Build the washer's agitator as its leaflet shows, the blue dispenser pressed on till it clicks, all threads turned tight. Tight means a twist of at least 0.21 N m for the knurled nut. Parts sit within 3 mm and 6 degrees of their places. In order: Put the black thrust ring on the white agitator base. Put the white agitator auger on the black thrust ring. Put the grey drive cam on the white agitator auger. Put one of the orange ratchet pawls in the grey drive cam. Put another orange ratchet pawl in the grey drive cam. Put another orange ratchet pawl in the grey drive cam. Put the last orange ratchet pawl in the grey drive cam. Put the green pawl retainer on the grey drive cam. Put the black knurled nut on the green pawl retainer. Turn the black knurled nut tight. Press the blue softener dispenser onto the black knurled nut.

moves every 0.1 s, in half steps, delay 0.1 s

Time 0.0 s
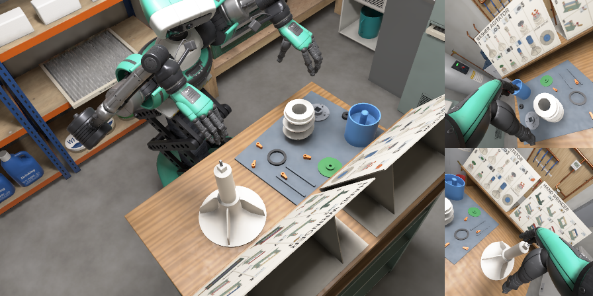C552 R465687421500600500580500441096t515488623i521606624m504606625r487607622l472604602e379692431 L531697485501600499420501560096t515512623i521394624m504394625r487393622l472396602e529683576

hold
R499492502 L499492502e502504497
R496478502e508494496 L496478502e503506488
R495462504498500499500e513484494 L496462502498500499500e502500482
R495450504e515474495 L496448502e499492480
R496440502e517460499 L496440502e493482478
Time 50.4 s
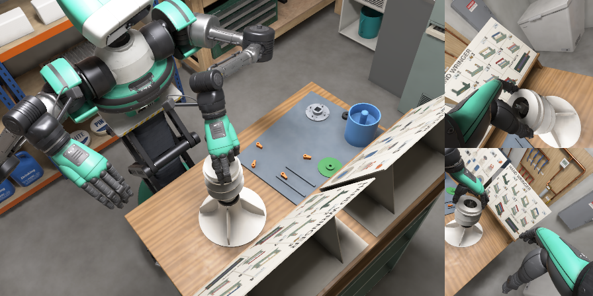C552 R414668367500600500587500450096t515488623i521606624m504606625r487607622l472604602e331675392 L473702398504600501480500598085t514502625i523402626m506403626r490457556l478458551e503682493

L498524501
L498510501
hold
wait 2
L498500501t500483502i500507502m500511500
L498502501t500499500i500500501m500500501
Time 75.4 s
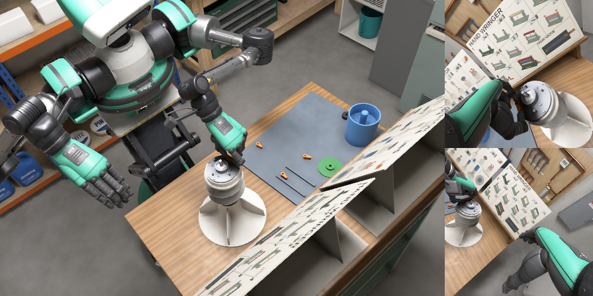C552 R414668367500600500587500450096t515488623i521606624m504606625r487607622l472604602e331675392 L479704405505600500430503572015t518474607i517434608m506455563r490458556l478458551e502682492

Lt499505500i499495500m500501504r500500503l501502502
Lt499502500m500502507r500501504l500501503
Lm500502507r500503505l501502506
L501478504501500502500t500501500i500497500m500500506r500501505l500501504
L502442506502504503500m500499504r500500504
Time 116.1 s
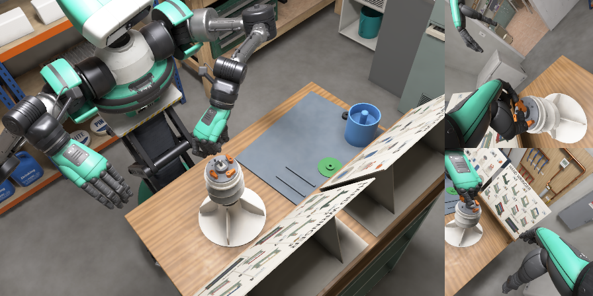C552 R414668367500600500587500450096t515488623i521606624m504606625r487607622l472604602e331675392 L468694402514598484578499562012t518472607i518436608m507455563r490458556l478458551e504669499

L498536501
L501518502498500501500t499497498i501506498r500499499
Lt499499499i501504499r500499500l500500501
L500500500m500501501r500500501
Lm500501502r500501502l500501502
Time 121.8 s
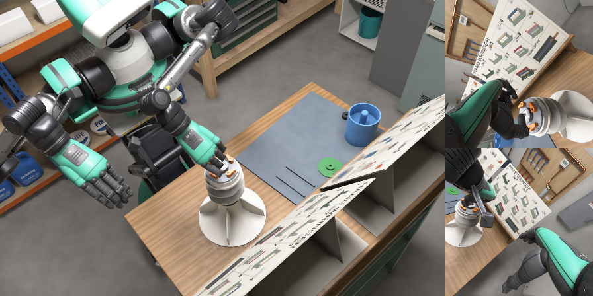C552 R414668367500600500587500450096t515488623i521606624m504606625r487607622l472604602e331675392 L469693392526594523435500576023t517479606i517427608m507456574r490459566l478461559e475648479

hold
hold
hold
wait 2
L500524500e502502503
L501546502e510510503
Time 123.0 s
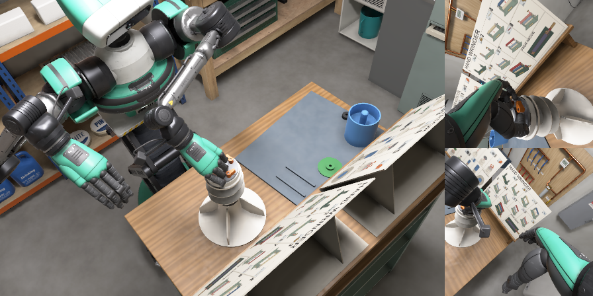C552 R414668367500600500587500450096t515488623i521606624m504606625r487607622l472604602e331675392 L469703393526594523435500576017t517475606i517431608m507456574r490459566l478461559e476650478

Li501505500
Lt500498500i501505500
Lt500498500i500500499
Lt500499500i500501499
Lt500499499i500504498
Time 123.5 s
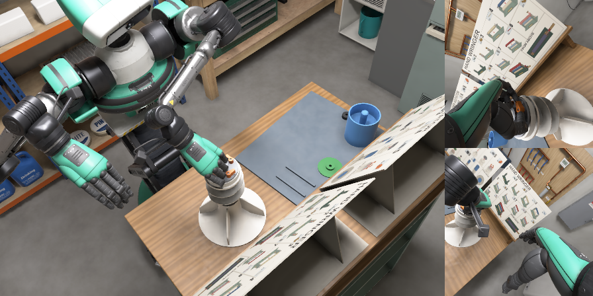C552 R414668367500600500587500450096t515488623i521606624m504606625r487607622l472604602e331675392 L469703393526594522435500576013t517473607i518434608m507456574r490459566l478461559e477650478

Lt501496498i501507498m500500497r500500497l501499498
Lt500494498i501508497
L500500500m500500497r500500497l501499497
Lt500494498i501508497m500500497r500500497
Lm500500497l500500498
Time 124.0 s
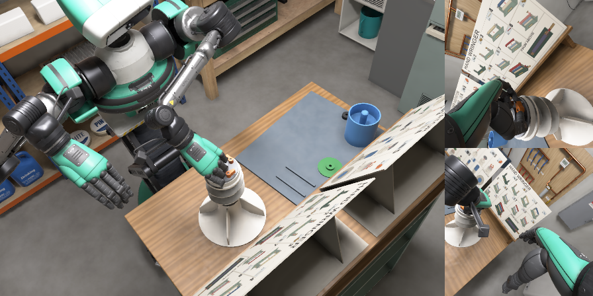C552 R414668367500600500587500450096t515488623i521606624m504606625r487607622l472604602e331675392 L469703392526594522435500576011t517472606i518435608m507456570r490459562l479460556e477650478

Lm500500497r500500497l500500498
Lm500500497l500500498
L500498500500504500500m500500497r500500497l500499498
L500498500500508500500
L500498500498508501500m500500497r500499498l500499498
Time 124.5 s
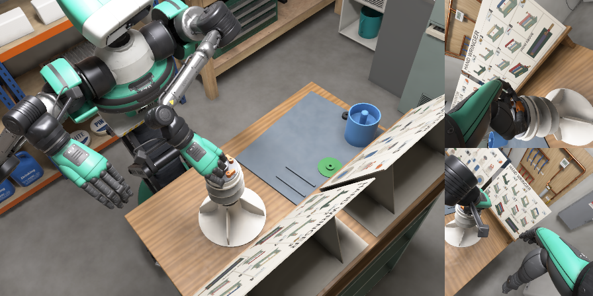C552 R414668367500600500587500450096t515488623i521606624m504606625r487607622l472604602e331675392 L469703392526594522437500578011t517472606i517435608m507456565r490459558l478459553e477650478

hold
hold
L500500500t500496498i501507497m500499499l500500499
L500502500t500499499i500502499m500500501l501500500
Lt500501500i500499500l500500501
Lt500502500i500499500l500500501
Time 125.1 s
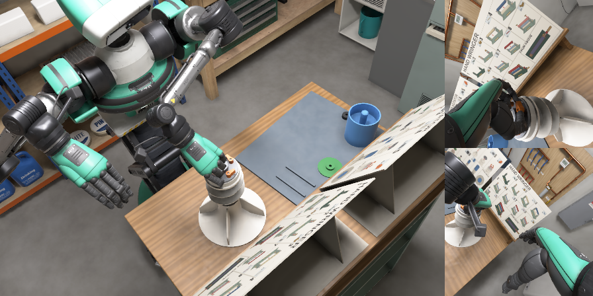C552 R414668367500600500587500450096t515488623i521606624m504606625r487607622l472604602e331675392 L469703392526594521438500579012t517472606i517435608m507456563r491459557l479459552e478650479

Lt500503500i500498500
Lt500503500i500498500
Lt499504500i499495500m500500501r500501502l500501501
Lm500500505r500500503l501501504
Lt500501500m500500506r500501503l500500503
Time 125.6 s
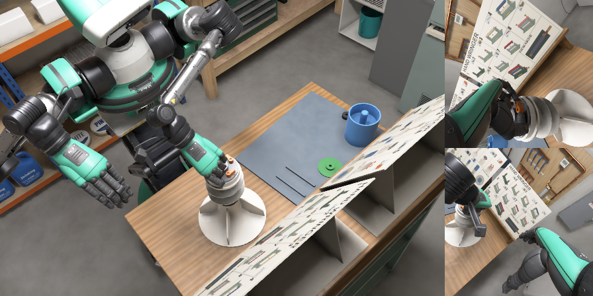C552 R414668367500600500587500450096t515488623i521606624m504606625r487607622l472604602e331675392 L469704392526594521438500579019t517477606i517430608m507456565r491459558l478459553e478650479

L502480503t500504500i500496499m500500506l500500503
L506444508t500503500m500500505r500500502
L523430525498502501500m500500504r500500502l500500502
L545452554498504504500e547474562
L565482579498504507500r499500502l500500501e571482586
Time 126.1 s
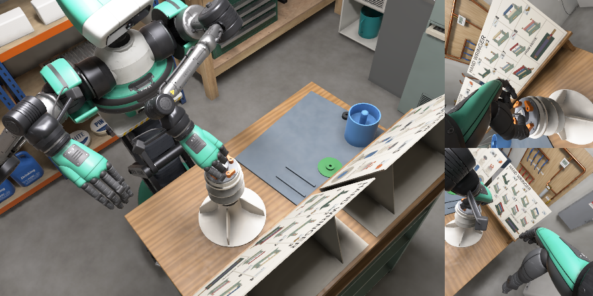C552 R414668367500600500587500450096t515488623i521606624m504606625r487607622l472604602e331675392 L471694395526595520439500579025t516480606i517425607m507457573r491460562l478459557e482646485

L575494588496506508500e580494600
L576496590495506507500r500500502e576504606
L575500588496506508500r500500502l501501501e569514609
L573504582496506508500r500500502e559522606
L574512577496506508500e550530601
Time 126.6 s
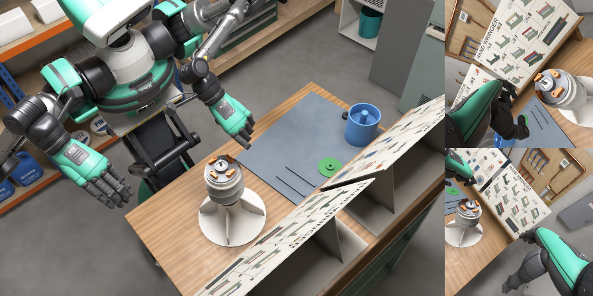C552 R414668367500600500587500450096t515488623i521606624m504606625r487607622l472604602e331675392 L489693417521597515443500582025t516480606i517425607m507457574r490460565l478460558e500648511

L575526566496506508500r500500501l500501501e542538592
L577540551496504508500
L577556536496504508500
L577570523497506505500
L578580515497506505500
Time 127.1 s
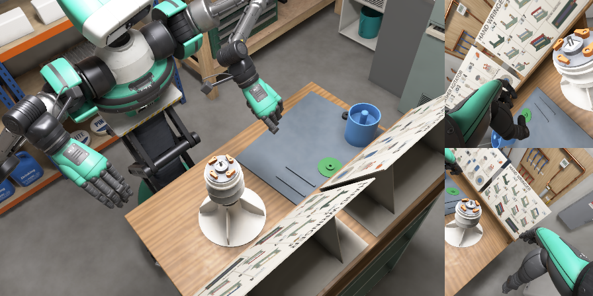C552 R414668367500600500587500450096t515488623i521606624m504606625r487607622l472604602e331675392 L508703430515598510447500585025t516480606i517425607m507457574r490460566l478461560e509659530

L577582510495506507500
L577584510495506507500e511542527
L577584510495506507500e509538524
L577584510495504507500e508538517
L577582510495504507500e507538509
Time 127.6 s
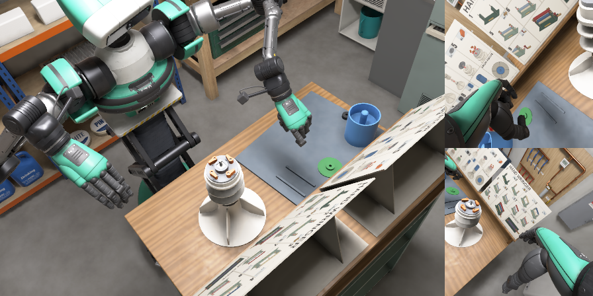C552 R414668367500600500587500450096t515488623i521606624m504606625r487607622l472604602e331675392 L527723432510599506452500588025t516480606i517425607m507457574r490460566l478461560e512670536

L577584510495506507500e507534505
L577584510496506508500e504534499
L576584509495506509500e506534488
L576584509495506507500
L569582506494504505500
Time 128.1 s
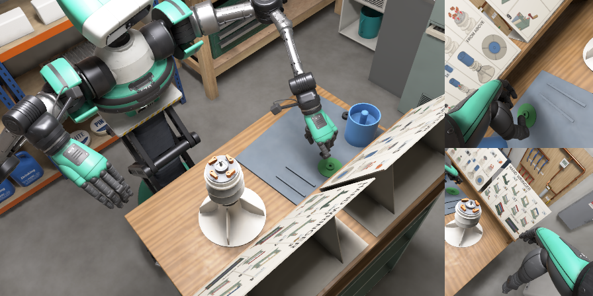C552 R414668367500600500587500450096t515488623i521606624m504606625r487607622l472604602e331676392 L546745435503600503457499590025t516480606i517425607m507457574r490460566l478461560e513679534

L555572505495504504500
L534556504497502502500
L516528500
L503508498
hold
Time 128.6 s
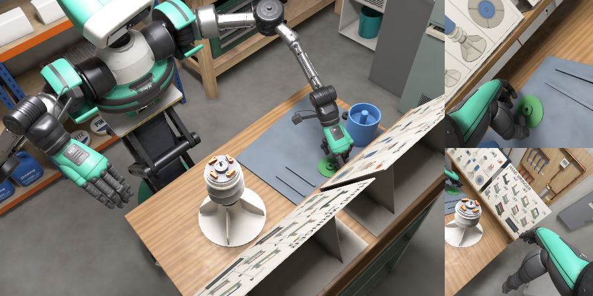C552 R414668367500600500587500450096t515488623i521606624m504606625r487607622l472604602e331675392 L556758436500600500458500591025t516480606i517425607m507457574r490460566l478461560e514685531

hold
hold
hold
hold
L498522501
L500544503
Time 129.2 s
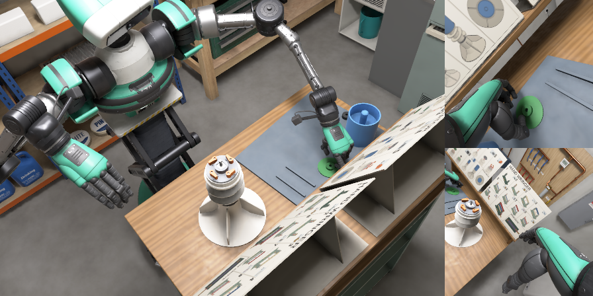C552 R414668367500600500587500450096t515488623i521606624m504606625r487607622l472604602e331675392 L556759436501600500458500591025t516480606i517425607m507457574r490460566l478461560e514685531

L500552503
L503540500t500498500i500502500e498512488
L499524498t500496500i500505500e500504487
L499510498500500500500
Li500505500
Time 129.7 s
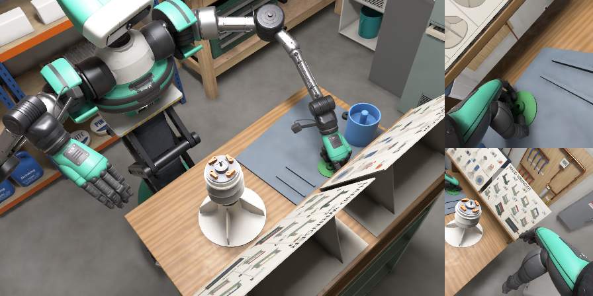C552 R414668367500600500587500450096t515488623i521606624m504606625r487607622l472604602e331675392 L556768436500600500458500591020t516477606i517429607m507457574r490460566l478461560e513688528

L501500502i500505500
Lt501498500
Lt501497500i501505500
Lt501496500i501504500
Lt500499500i500500501
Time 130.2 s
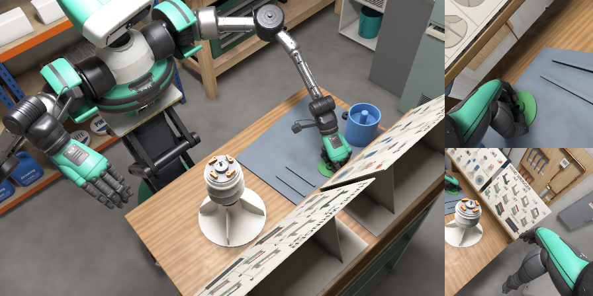C552 R414668367500600500587500450096t515488623i521606624m504606625r487607622l472604602e331675392 L556768436500600500458500591014t517474606i518435608m507457574r490460566l478461560e513688528

Lt500499499i500501499r500500499l501500499
Lt500496498i500504498m500500497r500500497l501500497
Lt500494498i501506497
Lm500500497r500500497l501500497
Lt500494498i501508497m500500497r500500497l501499497
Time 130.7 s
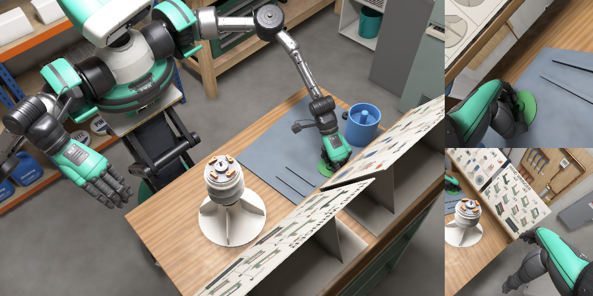C552 R414668367500600500587500450096t515488623i521606624m504606625r487607622l472604602e331675392 L556768436500600500458500591012t517473606i518435607m507456571r490460563l479461557e513688528

Lm500500497
Lt501494498m500500497r500500497l500500498
L500494500m500500497r500500497l500500498
L496468498
L489436496m500500497r500499498l500499498
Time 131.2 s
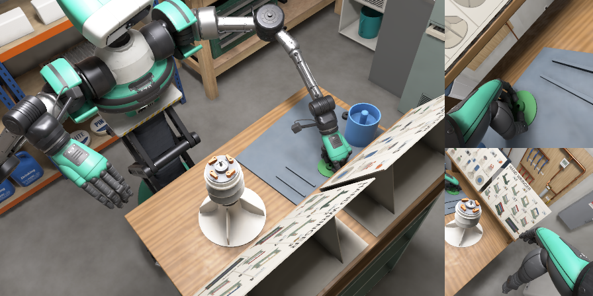C552 R414668367500600500587500450096t515488623i521606624m504606625r487607622l472604602e331675392 L556767436500600500458500591012t517473607i518435607m507456566r490460559l479460553e513688529

L472416487500502500500
L450412479500506500500
L434414468500508500500m500499498r499499499l500499499e498460507
L427414466500508500500
L426414464501508502500
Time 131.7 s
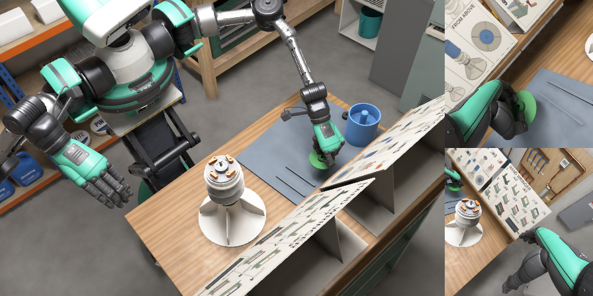C552 R414668367500600500587500450096t515488623i521606624m504606625r487607622l472604602e331675392 L544746430501600500462501593012t517473607i518435607m507456563r490459557l478459551e513679532

L424414466501508502500r500499499
L424414466500508500500
L424414466500508500500e494464482
L426414464500508500500e491458476
L426414464501508502500
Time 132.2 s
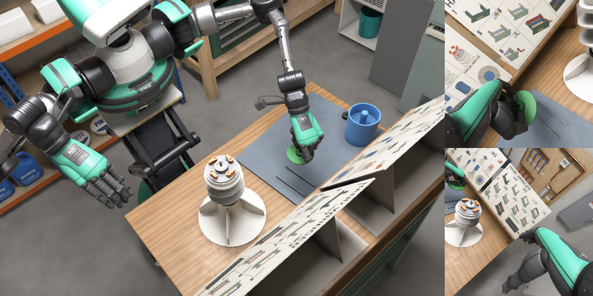C552 R414668367500600500587500450096t515488623i521606624m504606625r487607622l472604602e331675392 L525724421501600500469501595012t517473607i518435607m507455563r490458556l478459551e512670529

L426414464501508502500
L424414466501508502500
L424414466500508500500
L424414466500508500500e480456462
L424416466498508501500e478456459
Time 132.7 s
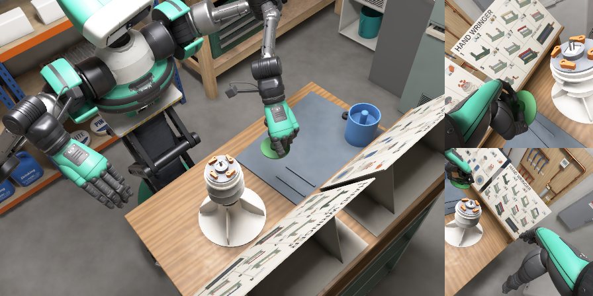C552 R414668367500600500587500450096t515488623i521606624m504606625r487607622l472604602e331675392 L506703413501600500475500597012t517473607i518435607m507455563r490458556l478459551e508661520

L423422464500508500500e474456457
L418438461500508500500
L410454457500508500500
L403474455498508501500
L401492456498508501500e468480444
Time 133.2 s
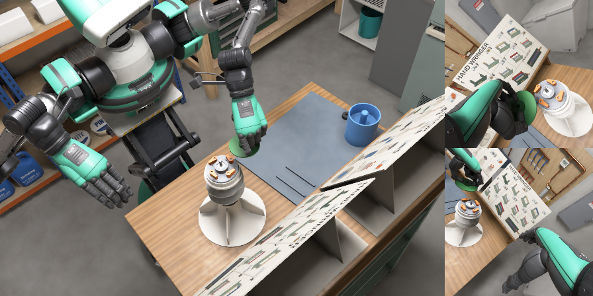C552 R414668367500600500587500450096t515488623i521606624m504606625r487607622l472604602e331675392 L485689403501600500482500598012t517473607i518435607m507455563r490458556l478459551e502653508

L424514466e474486457
L453528479500504500500
L481526492
L493512498
hold
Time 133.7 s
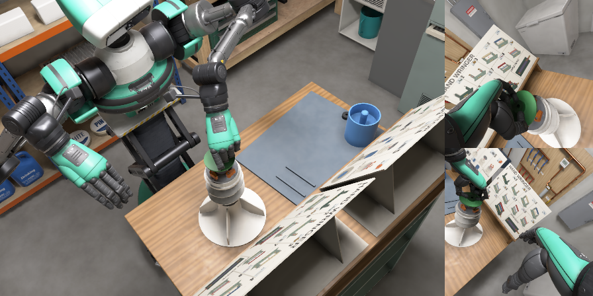C552 R414668367500600500587500450096t515488623i521606624m504606625r487607622l472604602e331675392 L473693397500600500485500599012t517473607i518435607m507455563r490458556l478459551e498651502

hold
L498500501
hold
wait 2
L501500502502500499500
L500504500506500495500
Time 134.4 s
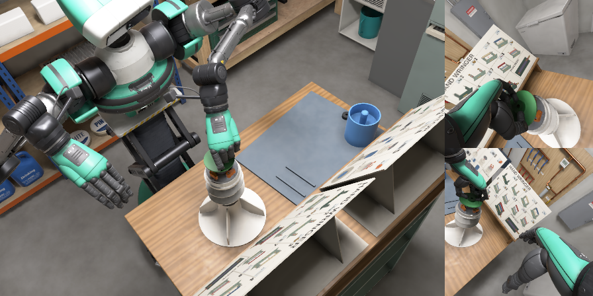C552 R414668367500600500587500450096t515488623i521606624m504606625r487607622l472604602e331675392 L473694398500600500485500599012t517473607i518435607m507455563r490458556l478459551e498651502

L498508501507500492500
L498510501
L498512501
L500512500
L500512500
